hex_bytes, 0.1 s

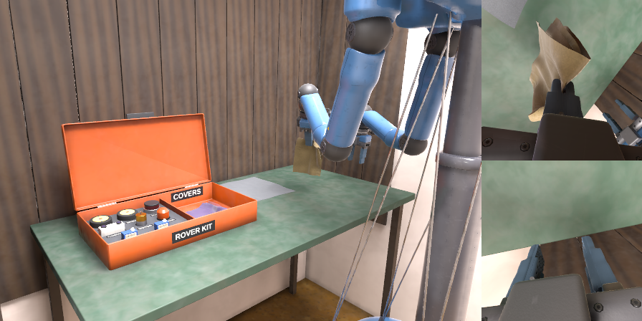R 549 388 1617, -5 100 6, -64 -8 77, 50. L 293 279 1466, 14 93 33, 45 -36 82, 3. Base. Camera 492, 0 24 97, 100 -1 0

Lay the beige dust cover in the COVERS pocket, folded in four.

80080080080080080076C88075978179B840766F15800800800
